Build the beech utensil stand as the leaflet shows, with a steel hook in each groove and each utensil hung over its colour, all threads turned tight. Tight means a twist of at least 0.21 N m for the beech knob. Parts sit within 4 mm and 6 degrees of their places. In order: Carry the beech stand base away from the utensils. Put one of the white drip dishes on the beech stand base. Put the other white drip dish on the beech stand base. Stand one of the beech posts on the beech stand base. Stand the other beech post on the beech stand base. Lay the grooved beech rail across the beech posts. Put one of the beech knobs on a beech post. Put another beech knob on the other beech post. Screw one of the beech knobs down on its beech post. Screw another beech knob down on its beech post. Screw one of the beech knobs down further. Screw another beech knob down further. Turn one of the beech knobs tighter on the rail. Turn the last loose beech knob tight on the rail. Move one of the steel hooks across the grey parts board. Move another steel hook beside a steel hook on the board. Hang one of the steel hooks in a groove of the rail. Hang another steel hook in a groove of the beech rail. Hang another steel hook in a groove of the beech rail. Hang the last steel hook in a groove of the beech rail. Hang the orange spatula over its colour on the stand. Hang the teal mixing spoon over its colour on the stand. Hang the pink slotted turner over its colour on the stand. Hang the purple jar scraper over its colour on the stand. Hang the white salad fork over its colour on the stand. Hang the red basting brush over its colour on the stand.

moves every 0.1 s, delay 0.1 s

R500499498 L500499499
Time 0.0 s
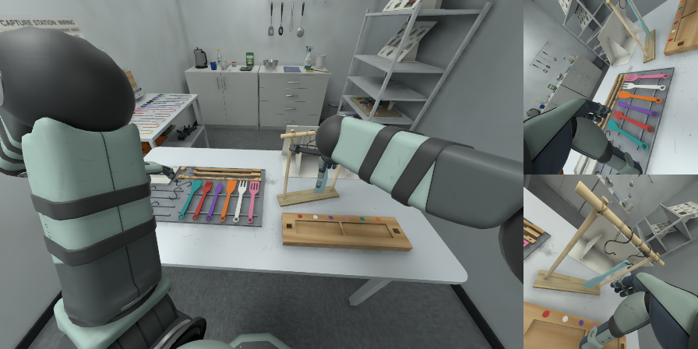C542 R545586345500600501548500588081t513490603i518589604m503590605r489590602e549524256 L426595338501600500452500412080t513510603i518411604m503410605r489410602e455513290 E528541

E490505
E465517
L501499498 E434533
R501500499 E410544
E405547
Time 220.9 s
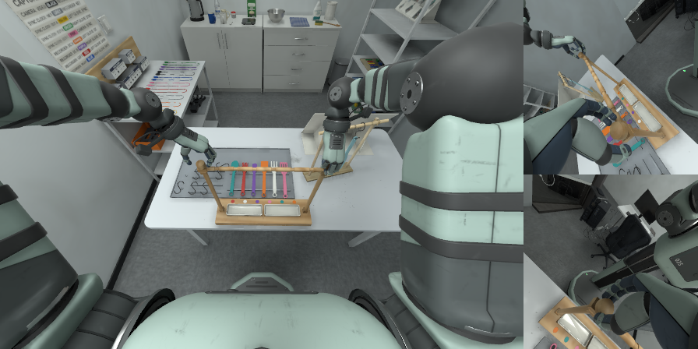C556 R550605330504598517477517404022t512521604i520555606m505557606r491534553e551521286 L452604331484598494406482470042t512488604i520433605m505433605r492466555e425512271 E500555

R500499498500555500500r500500498 L502499500501446500500
R499499499500556500500 L501499500500446500500
R498499499501556499500r500500498 L500499501500446500500
R498499500500556499500e524488480 L499499501500446500500
R499499500500556500500 L498499500500445500500
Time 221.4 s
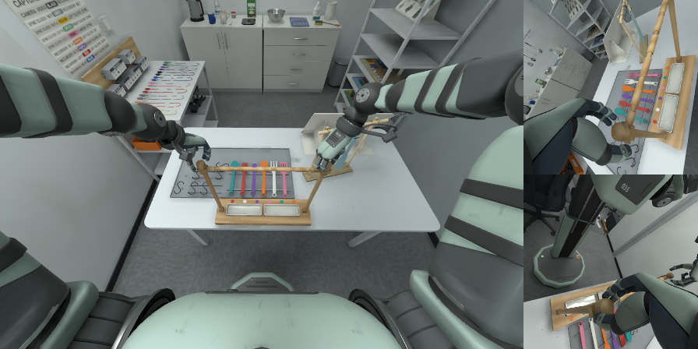C556 R549605330517598505406518470022t512521605i520555606m505557605r491534550e568516278 L452605331495598483474482405042t512488604i520433605m505433605r492466555e433506263 E500555

R500499500501556500500r500501498 L499499500500445500500
R500499500501556499500 L500499499501446500500
R499499500500556499500 L499499499501446500500
R499499501500556500500 L498499499500446499500
R499499501501556499500t501509498r500501499 L497500499500446499500
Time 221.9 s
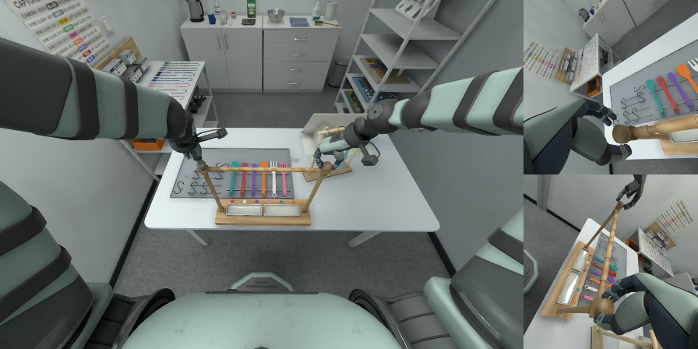C556 R549605330513598488426518565022t512521605i520555606m505557605r491535548e570509267 L452604332511598487565482426042t512488604i520433605m505433605r492466555e452506265 E500555

R500499501501556499500 L497500499500445500500
R500499500500556499500 L498500498500445500500
R501499500500556500500 L499500498500446500500
R501499500501557500500 L499500497500446500500
R501499500501557500500 L499500497500446500500
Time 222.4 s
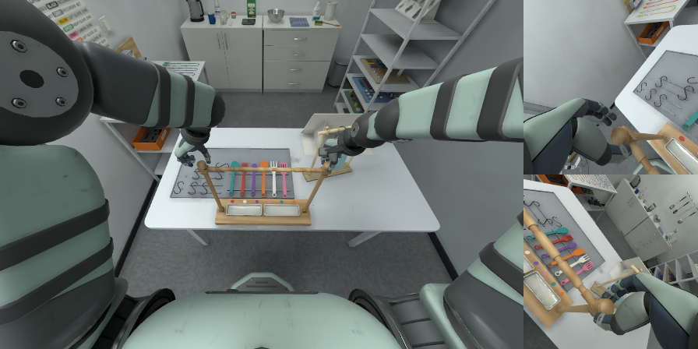C556 R549605331497598483518517597022t512521605i520555606m505557605r491536548e553505262 L452605332517598503597483515042t512488604i520433605m505433605r492466555e459513276 E500555

R501499499500556499500 L499501497500447500500
R501499499500557499500 L499501497500453500500
R501499499501557500500 L499501498500462500500
R501499498501557500500 L500500498500477500500
R502499497501556500500
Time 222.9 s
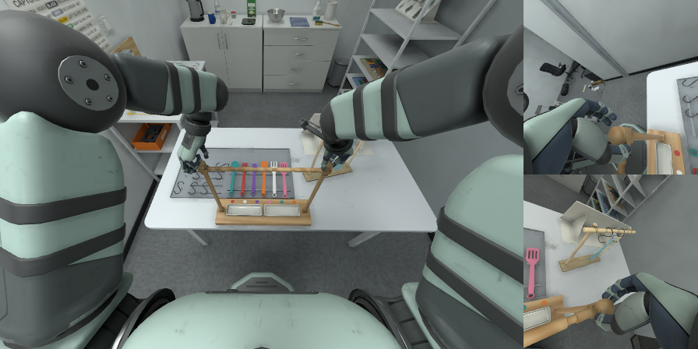C556 R550605331484598494593517534022t512521604i520555606m505557605r491536548e538509268 L451605331511598514560483578042t512488604i520433605m505433605r492466555e455520285 E500555

R502499497501556499500
R502499497501556499500
R500499497500556500500
R500499497500556500500
R500500497501556500500
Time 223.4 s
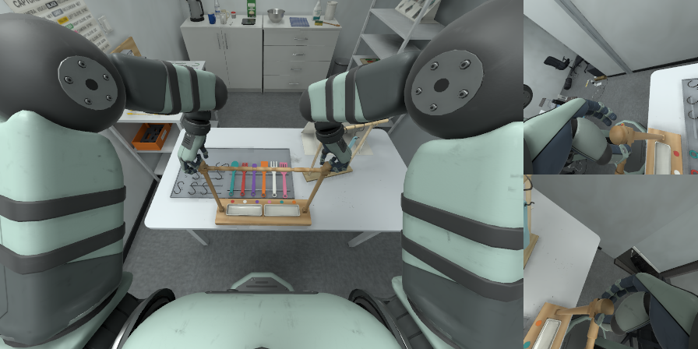C556 R550605331487599511576517438022t511521604i520555605m505557605r491536548e540517281 L451605331511598514560483578042t512488604i520433605m505433605r492466555e454520285 E500555

R500500497501555500500
R500499497500549500500
R500499497500540500500t505510498i499496499m500494499r500500499
R499500498500523500500t504511498m500493498
R498500498500509500500i499497499m500491498
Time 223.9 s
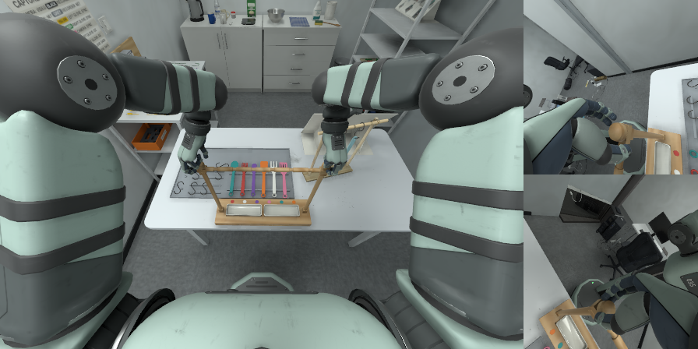C556 R550605330498599517510517402019t514524604i519552605m505558606r491536547e553523288 L451605331511598514560483578042t512488604i520433605m505433605r492466555e453520285 E500555

Rt500509498m500491497
Rt499509497i500498499m500490497
hold
hold
L499500499
L498500499
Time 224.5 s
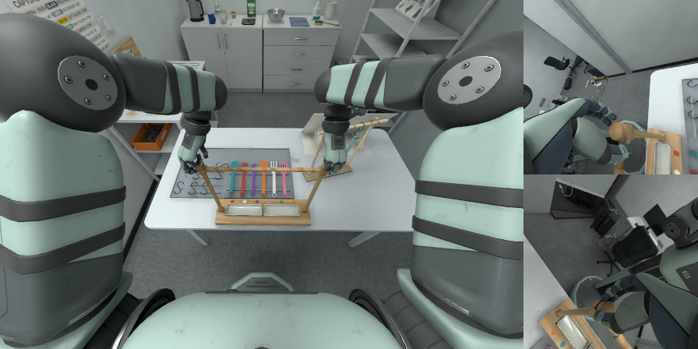C556 R550605330499599517508517402017t514524604i519551604m506557606r491536547e554524288 L451605331511598514560483578042t512488604i520433605m505433605r492466555e454520285 E500555

Rt498510498
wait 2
Rt498508498m499493498 L499500498
Rt499503499i500499500m500498499
Rt500499500i500501500m500501500
hold
Rt500499500i500501500m500501500
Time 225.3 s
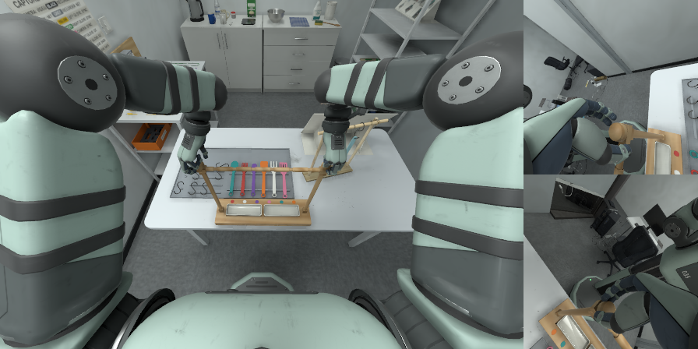C556 R550605330499599517508517402020t515522605i520552604m506558606r491536547e554524288 L451605331511598514560483578042t512488604i520433605m505433605r492466555e454520285 E500555

Rt499499500i500501500
Rt499497500i500503500m500503500
Rt498493499i500509500m500506499r500499502
Rt498488499i500515500m499509499r500499504
Rt498491500r500499504
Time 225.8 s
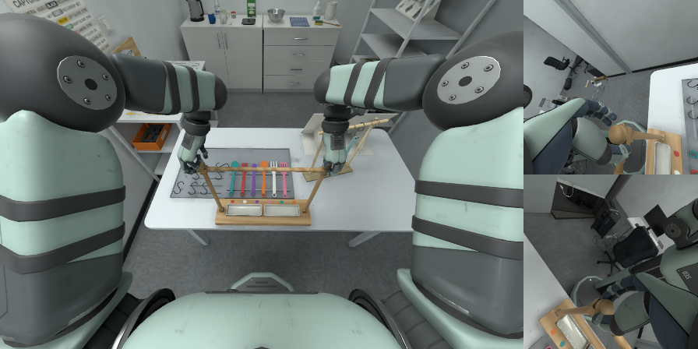C556 R550605330498599517509517402034t513516604i520560605m506564605r491535548e554524288 L451605331511598514560483578042t512488604i520433605m505433605r492466555e454520285 E500555

Rt499495500i500507501m499504500r500499505
Rr500499505
Rt500501500
Ri500499500m500499500
hold
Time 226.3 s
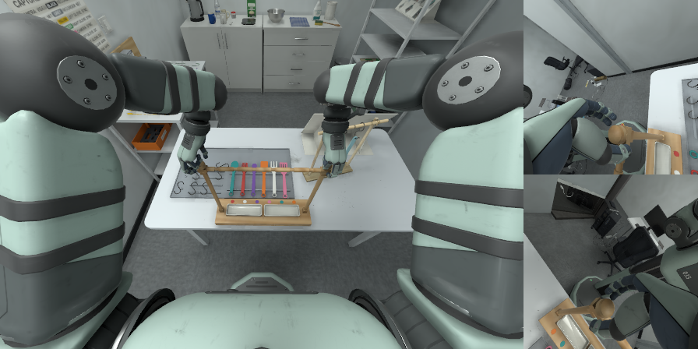C556 R550605330498598517509517402043t513511604i520567605m505567605r491534555e554524288 L451605331511598514560483578042t512488604i520433605m505433605r492466555e454520285 E500555

Rr500500501
hold
R500499498500498500500 Lt500498500i500502500m500501500
R500499499499487500500 L501501498t500494500i500505500m500505500
R500499499498474499500 L503502498500499500500t500491500i500508500m500508500
R500499500498464499500 L502502498t500489500i500510500m500511500
R499498500497458499500 Lt500489500i500511500m500511500
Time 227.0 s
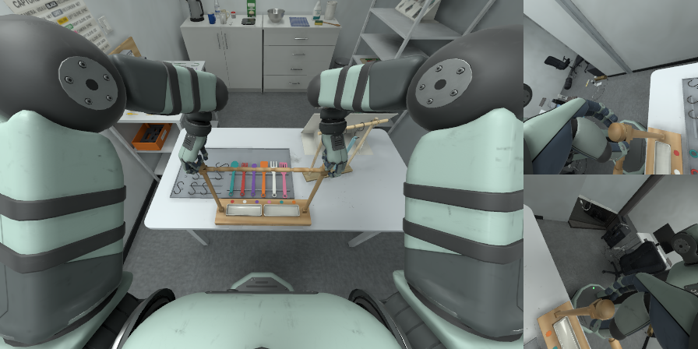C556 R550605330494599514541515410043t513511604i520567605m505567605r491534556e544522286 L452606331510599514559483579027t512480604i520441605m505440605r492466555e454521285 E500555

R500498499497456498500 Lt500498500i500501500m500501500
R500499499497454498500 Lt501494498i499501499m500501499r500500499
R500499500498454497500 Lt501489497i499502499m500502498r500500497
R500500500498455497500e488491484 L500500499500502500500t501490497m500504498
R499500500499456497500e504489488 L500499499501514500500t501490498i499506499m500506498
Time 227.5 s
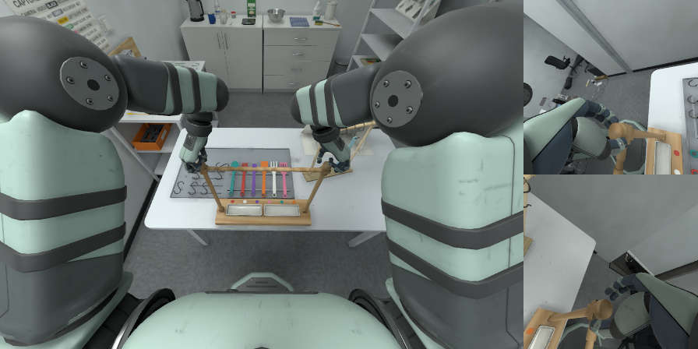C556 R550605331492600503595508470043t513511604i520567605m505567605r491534556e532517277 L452606331511599513560483578022t512477604i520443605m505442605r492466553e454521285 E500555

R499499499499455497500e513487488 L500499499501528500500r500500498
R500499499500455497500 L500499499500539501500r500500498
R499499498501454497500 L500499500500546501500r500500498
R498499498501455497500 L501499500500549500500
R498499498501455498500 L500499500500549500500t499490497r500500498
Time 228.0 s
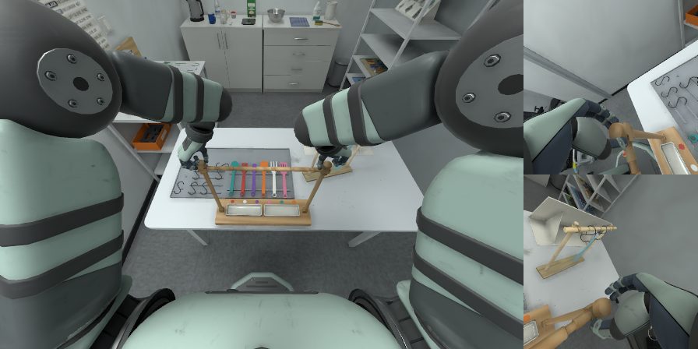C556 R549605331499600499586502550043t513511604i520567605m505567605r491534556e537509268 L452606332517599504596483520022t514477604i519443605m505443605r492466550e459514277 E500555

R499500499501455499500 L500500500500549500500
R500500499501455500500 L501499500500549500500
R500500499501455500500 L502499500500549500500m500504499r500499499
R500499498500455501500 L502499500500549500500
R500500498500455501500 L502499500500549500500
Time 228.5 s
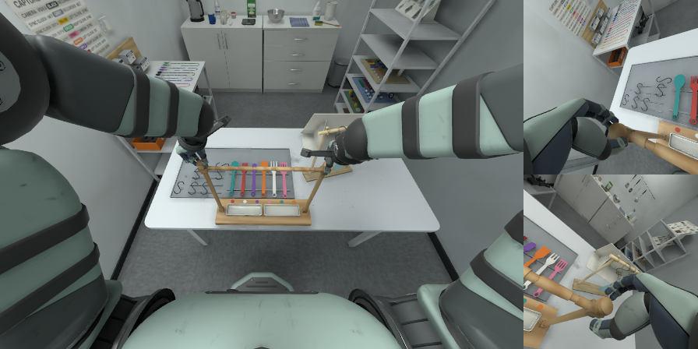C556 R549605331500600500521500598043t513511604i520567605m505567605r491534556e558505261 L453606332513599489575483437022t514477604i519443605m505443605r492465548e455508267 E500555

R500500499500455500500 L501500500500548500500
R500501499500460500500 L501500499500543500500t497491498i500505499r499499499
R499501499500467500500 L500500499500536500500
R499500499500480500500 L499500499500522500500t496492498i500503499
Lt496494499i501500500
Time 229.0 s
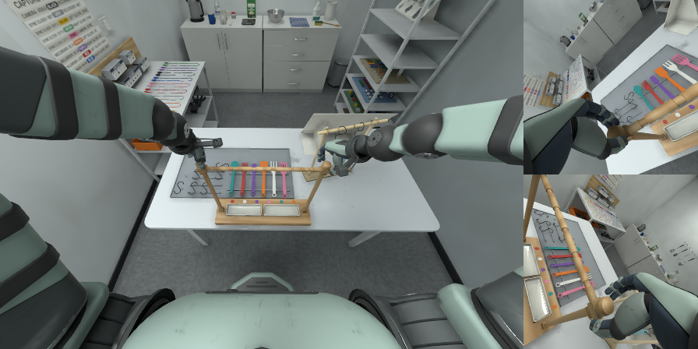C556 R549605331500600500459500591043t513511604i520567605m505567605r491534556e580510260 L453606332503599483518483403019t515476604i520446605m505442605r491464547e443505264 E500555

Lt495493498
R499499498501500499500 Lt495492497i500501500m500506498
Lt495491497i499503499
R499499499500500500500
Li499502499
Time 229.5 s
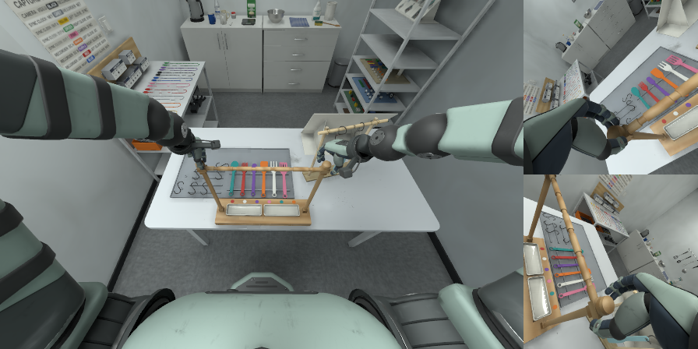C556 R549605331500600500458500591043t513511604i520567605m505567605r491534556e581510259 L453606332502598483517483403019t514477604i520447604m505442605r491464547e443505264 E500555

hold
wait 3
R498500499
hold
hold
Lt495491498
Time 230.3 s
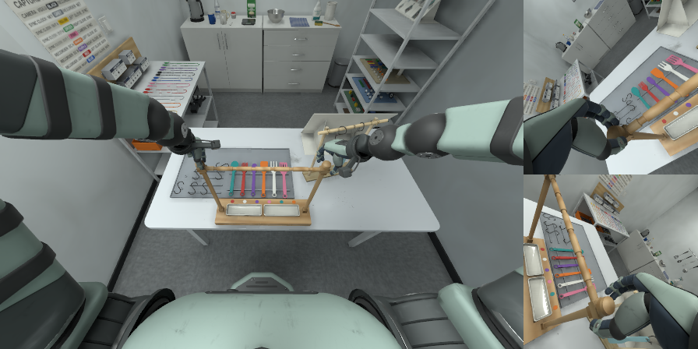C556 R549605331500600500458500591043t513511604i520567605m505567605r491534556e580510260 L453606332502598483517483403020t513477604i519446604m505442605r491464547e443505264 E500555

hold
Lt497496499i500501500m500503499
Lt501500500i500499500m500501500
Lm500499500
Lt500501500i500499500
Li500499500m500498500
Lt499501500i500498500
Lt499505499i500494500m500495500
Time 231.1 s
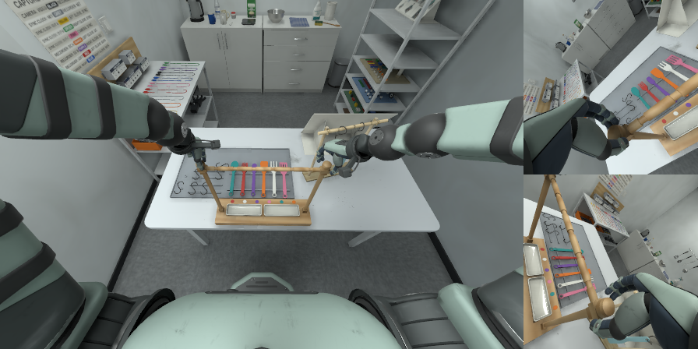C556 R549605331500600500458500591043t513511604i520567605m505567605r491534556e581510260 L453606332502598483517483403024t514479604i520444604m505440605r491464547e443505264 E500555

Lt499510499i500488500m500492500r500501504
Lt499510500i500489501r501502505
R500499499 Lt499506501i500493501r501502506
Lr500501505
hold
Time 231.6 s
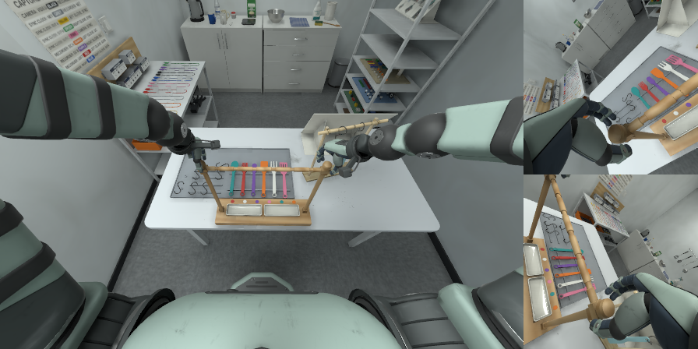C556 R549605331500600500458500591043t513511604i520567605m505567605r491534556e581510260 L453606332503598483517483403044t513489605i520432605m505433605r492466553e443505264 E500555

Lr500500502
hold
L499499498504496500500
L500498497511489502500
L501498497513485504500
L501499497510483504500
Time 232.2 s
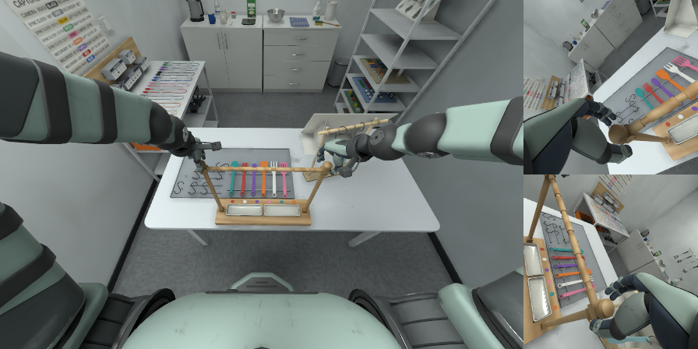C556 R549605331500600500458500591043t513511604i520567605m505567605r491534556e581510259 L453606331502600493527492404044t513489605i520432606m505432605r492466555e449505262 E500555

L501500498506486502500
hold
hold
L497500499500500500500
hold
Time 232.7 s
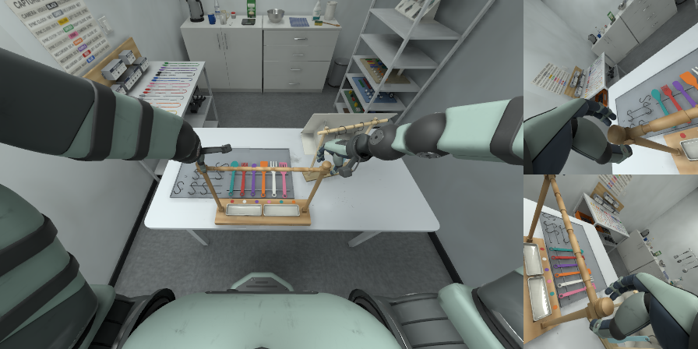C556 R549605331500600500458500591043t513511604i520567605m505567605r491534556e580510260 L453606332500600500542500409044t513489605i520432606m505432605r492466555e454505262 E500555

Rt500503500i500497500m500497500 Lt500496500i500503500m501503500
R500499499t500507500i500493500m500493500 L498500497t500493500i500507500m501507500
Rt500510500i500490500m500490500 L497501497t500490500i500510500m500510500
Rt500511500i500489500m500489500 L498501498500499499500t500488500i500511500m500511500
R499499499t500510500i500495500m500495500 L499500498t500496500i500504500m500503500
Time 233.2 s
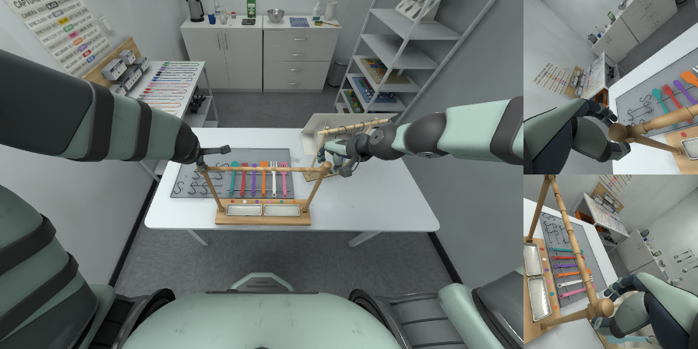C556 R549605331500600500458500591028t513518604i520559605m505559605r491534556e580510260 L452606331500600500542500409029t513482605i520440606m505440605r492466555e453505262 E500555

Rt500499500i500495500m500495500 Lt501488497i500506498m500505498r500500499
Rt500506498i500497499m500496498 Lt502475490i499512496m499511495r500500498
Rt502521493i499489497m500489496r500500498 Lt504463482i498519493m499518492
R500499499500503500500t504535484i498484494m499484492 L499499499500503500500t504464481i497520493m499518492r500500497
R499499499500507500500t504537482i497482493m499482491r500500497 L499499499500508500500i496521492m500519491
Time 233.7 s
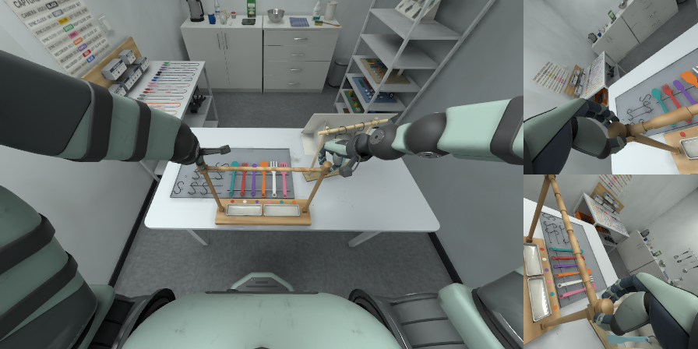C556 R549605331500600500459500591019t513523604i521554605m505556605r491534554e580510260 L452606331500600500541500409019t513475604i521444605m505443605r492466553e453505262 E500555

R499499499500512499500t504537481i496481492m499480490 L498499499500512500500r500500498
R499498498500515499500t505536482m499479490r500500498 L498499498500514500500i497522492r500500498
R499498498500516500500r500500498 L499499498500516500500m498518492r500500498
R501499499500517500500t509536481i499483493r500500498 L500500498500517500500
R502499500500518499500 L500500498500517500500t498465481r500499498
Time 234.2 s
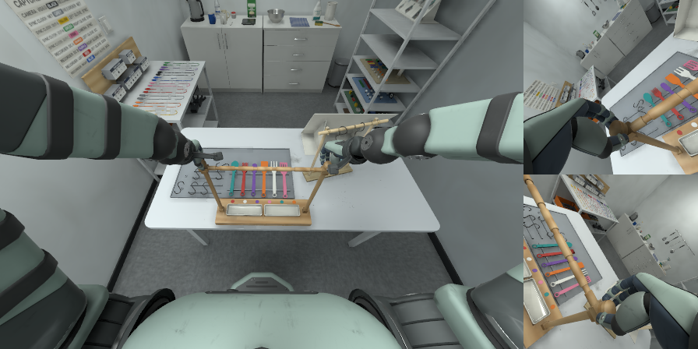C556 R549605331500600500484500599017t510524604i519552605m498555605r491534551e573507260 L452606331500600500516500401019t518475604i519443605m504445604r492466550e445504261 E500555

R502499500500517499500r500501498 L499500498500517500500
R500498499501517500500 L499500498500517499500
R500498499500517500500t507534483r500501498 L499500498499517499500t496466482i498523491r500499499
R500498499500516500500t507533484r500501498 L500500498499516500500
R501499499500514499500t507531485 L500500498500514500500
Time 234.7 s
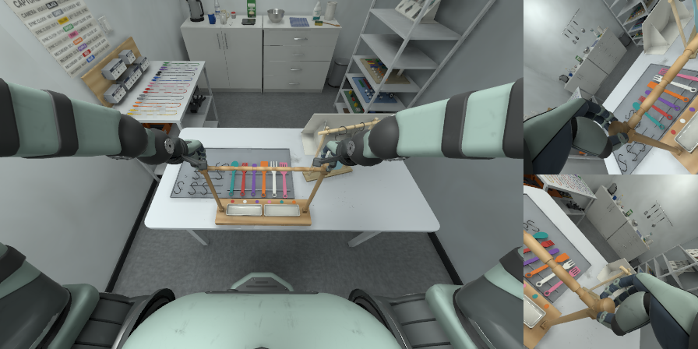C556 R549605331500600500514500599015t509525603i523551604m498554605r491535548e561505261 L452606331500600500487500401018t518475604i517442605m503445604r492465548e433505261 E500555

R502499499500510499500t508530486i494486494m506482491r500501498 L501500498500510500500t495466482i500524491r500499499
R502499499500505500500t508529487
R502499499t508528489i495487495m505482492 Lt493466482
Rt508528488m501484493
Rt507530488m499485494 Lt493466482i496522491m502517492
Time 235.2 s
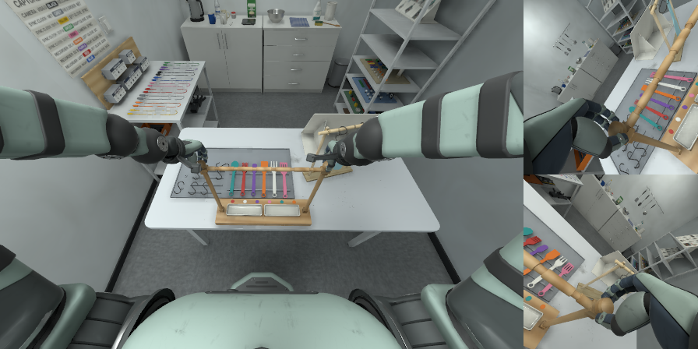C556 R549605331500600500523500597019t511522604i521553605m507555605r491536547e557505262 L452606331500600500479500402018t516475604i521444605m502445604r492464547e429506261 E500555

R499499499500495500500t503516495i498492497m498493497 L500499499500497500500t496482493i498511497m502510496
R498499499500487500500t499500500i499500500m499500500 L500499499499488500500t502500500i499499500m500501500
R499499498500486500500t499500500 L501499498499486500500t502500500i501499500m499500500
R501500498500492500500t499499500i499500500m501501500 Lt503500500
R500500499500493500500i500501500 L500499499500494500500t502500500i500499500m500499500
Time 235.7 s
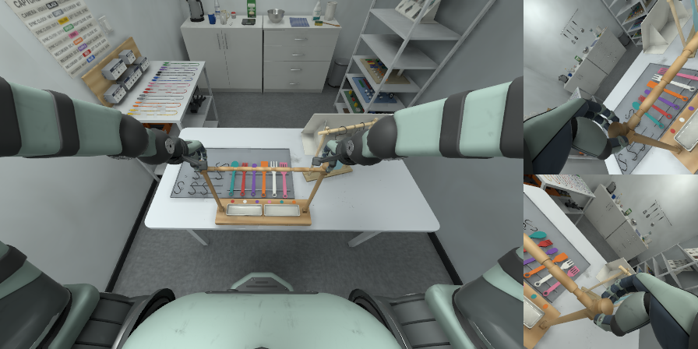C556 R548605331500600500508500600023t511520604i520555605m506556606r491536547e562505261 L452606331500600500493500400022t516478604i521442606m502443605r492464547e434505261 E500555

R498499499500488500500t499500499m501501499 L498499500500488500500i500498500
R499498498500480500500t499496499i500505499m500505499 L499498499500480500500t501504500i500495500m500495500
R501499498500475501500t501493500i500508500m500509499r500499504 L501498499500475500500t498510500i499491500m501491500r500501504
R502500498499474501500t501491500i500511500m499512499e535512500 L503498499500474500500t496513499i499491499m502489500
R502501499500477500500m499507500r500499504 L502500499500477500500t496508500i499495500m503493500r500501504
